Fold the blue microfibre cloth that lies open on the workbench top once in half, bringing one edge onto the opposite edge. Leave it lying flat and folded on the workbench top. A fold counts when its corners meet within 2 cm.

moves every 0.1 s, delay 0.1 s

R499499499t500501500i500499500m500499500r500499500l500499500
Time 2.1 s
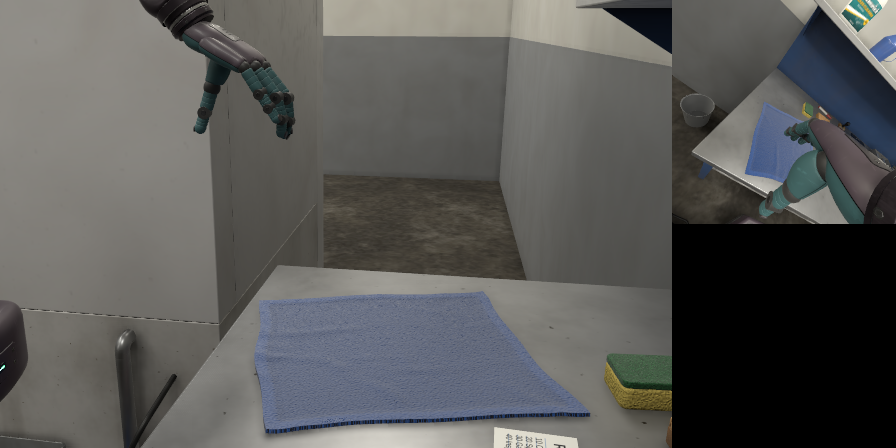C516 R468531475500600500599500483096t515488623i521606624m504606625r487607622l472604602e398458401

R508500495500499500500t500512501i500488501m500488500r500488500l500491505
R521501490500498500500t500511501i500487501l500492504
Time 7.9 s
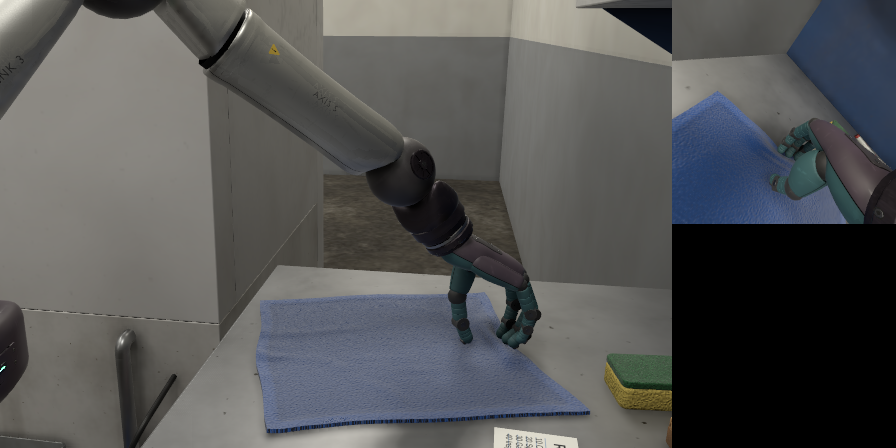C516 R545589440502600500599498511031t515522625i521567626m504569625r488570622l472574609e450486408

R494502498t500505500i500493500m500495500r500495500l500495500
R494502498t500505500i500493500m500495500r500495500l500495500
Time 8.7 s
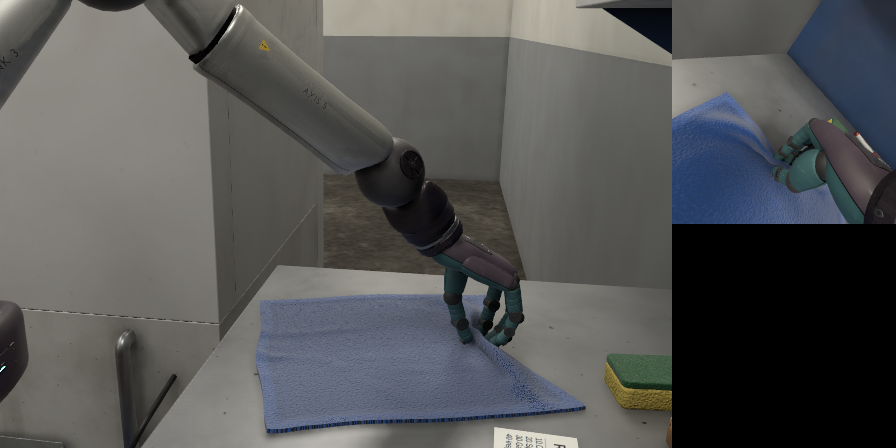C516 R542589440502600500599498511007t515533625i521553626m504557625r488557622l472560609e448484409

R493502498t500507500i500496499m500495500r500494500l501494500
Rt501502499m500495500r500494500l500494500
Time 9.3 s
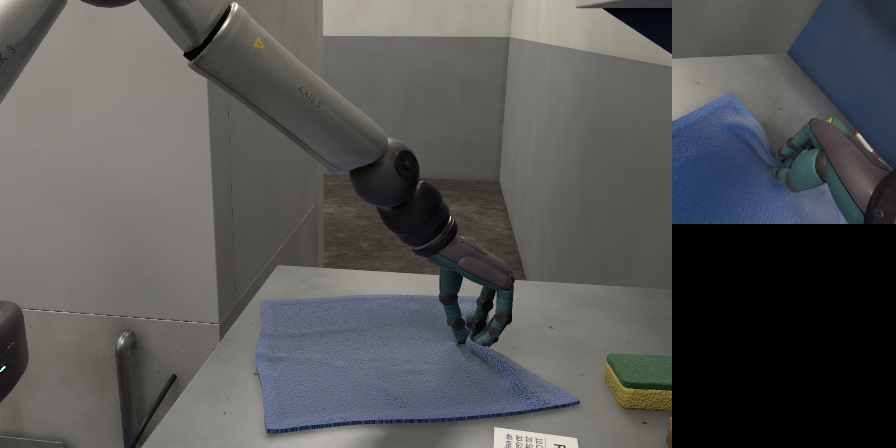C516 R541589440502600500599498511003t515533625i522551626m504550626r487547621l472550610e447483409

Rt505543480i497478490m501491494
Rt506544477i497476488m501489494
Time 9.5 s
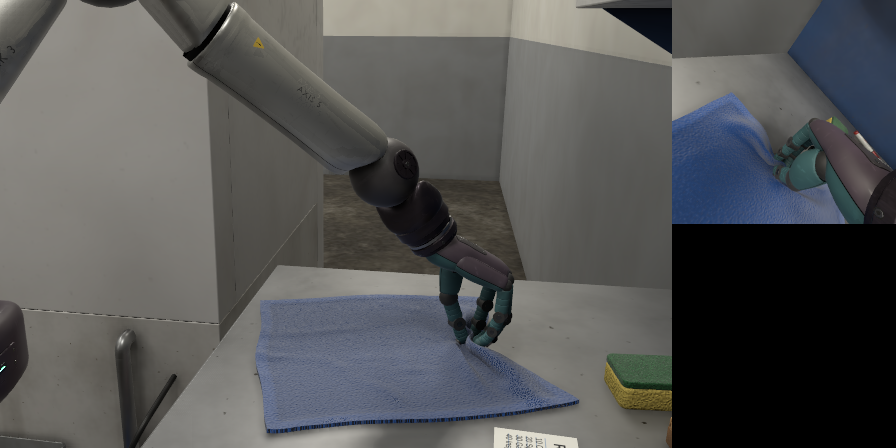C516 R541589440502600500599498512001t514535625i521552626m504551625r487547621l472549610e447483409

hold
R498498499501500500500
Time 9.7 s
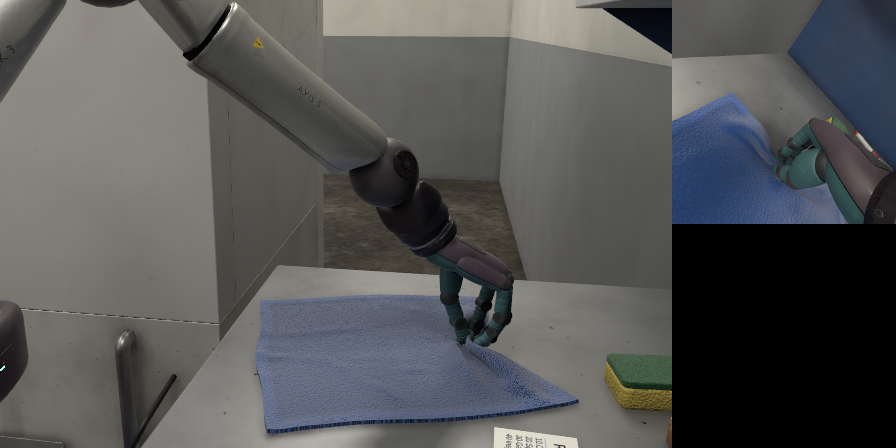C516 R541589440502600500599498512000t515536625i521552626m503552626r487547621l472549610e447483409

R497490499501500498500
R494481498501500495500t506542477
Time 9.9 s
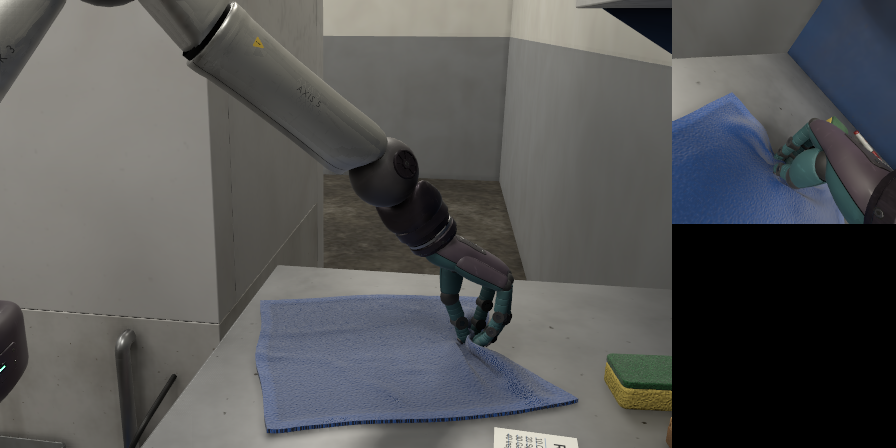C516 R540589440502600501599498512000t515537625i522553626m503551625r487547621l472549610e447483409

R491474498501500491500i497474487
R486472498501500488500
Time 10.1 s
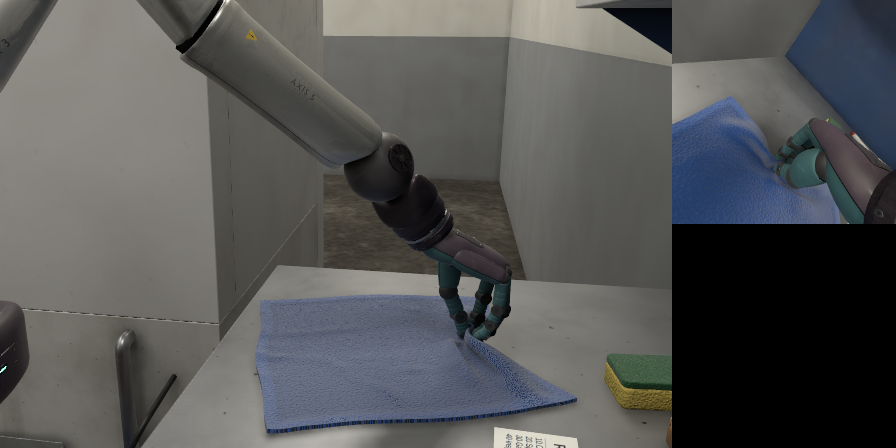C516 R540585439505600501599495511000t515538625i522553626m503551625r487547621l472549610e445481409

R480473497501500485500t506542477i496473487m502488494
R473477496502500483500
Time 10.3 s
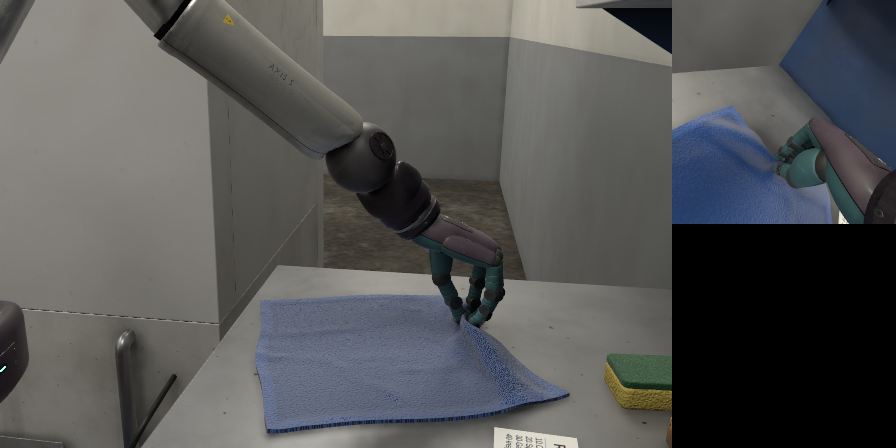C516 R538581439513599502599487511000t515538625i521553626m503551625r487547621l472549610e439478412

R466483495502500481500
R461488495502500482500t505543476i496472486
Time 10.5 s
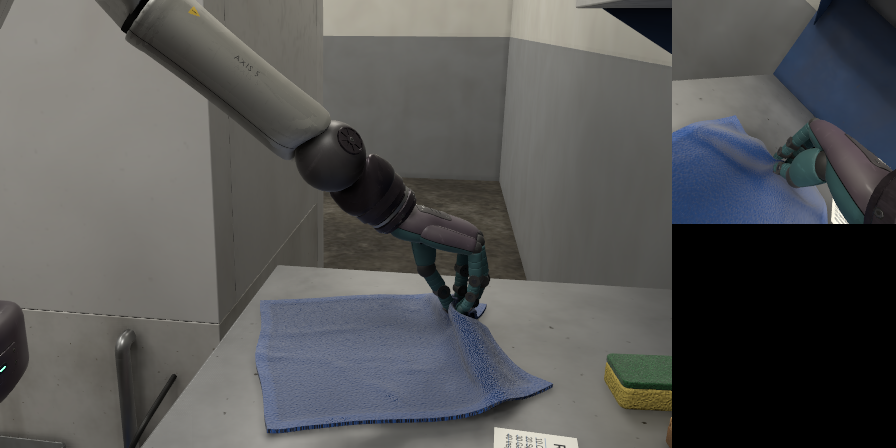C516 R533577439523597503597477511000t516538625i522553626m502549625r487547621l472549610e430477419

R458492494502500483500m503489494
R457497493502500487500
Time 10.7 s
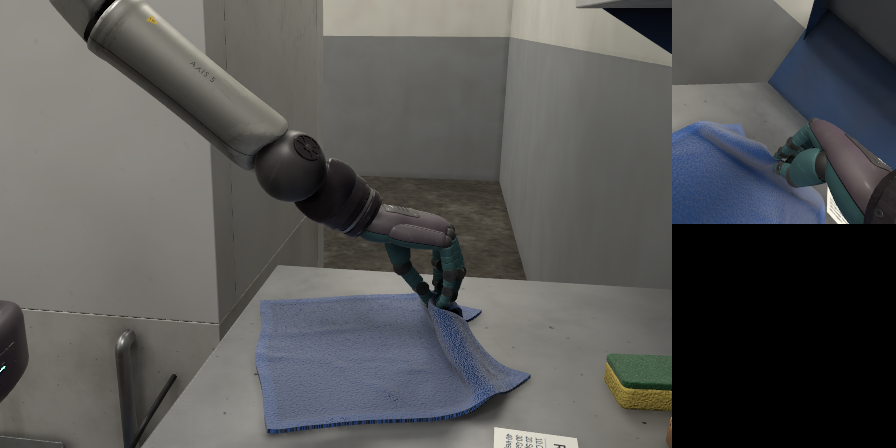C516 R527576438533594504594467511000t516538625i522553627m502549625r487547621l472549610e419480430

R458505493i496472486
R459510493
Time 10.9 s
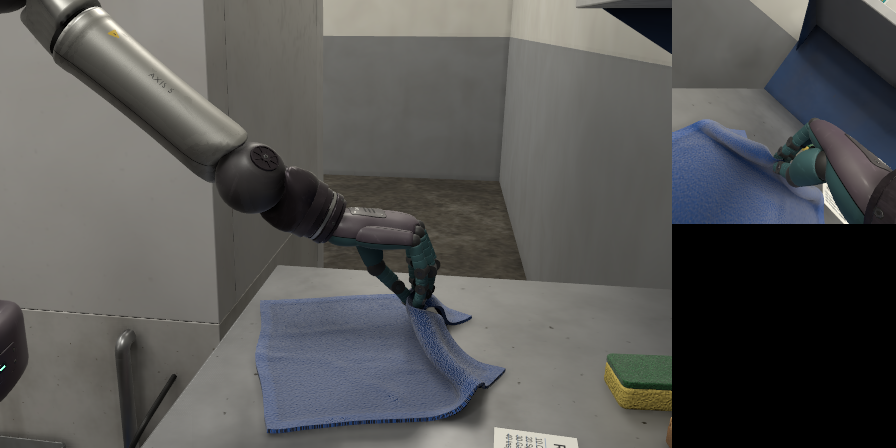C516 R520575437540591506591460511000t517539625i522553627m507551626r487547621l472549610e408484438

R461513494
R464512494
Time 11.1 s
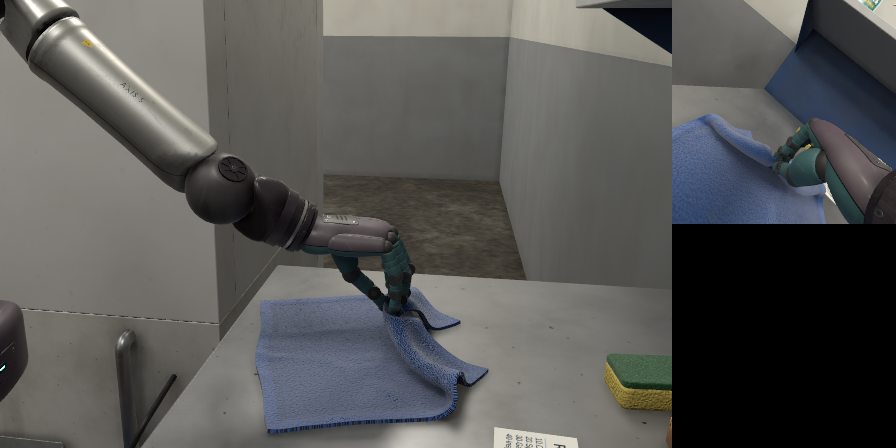C516 R513577436541591506590458510000t517539625i523553627m508551626r487547621l472549610e401486442

R468511495e472513511
R473510496e476513510
